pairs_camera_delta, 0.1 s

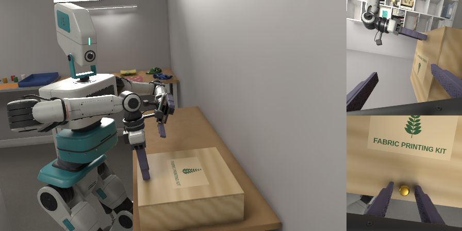R -96 195 1035, 17 93 33, 13 31 -94, 52. L -25 22 1247, 11 38 -92, -27 90 34, 128. Base. Camera 642, -5 -94 -33

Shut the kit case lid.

R: position x=-1 y=-2 z=-1 grip=+5 | L: rotation rx=-0.1 ry=+0.1 rz=+0.0 | base forward=+0 left=+0 turn_left=+0.0
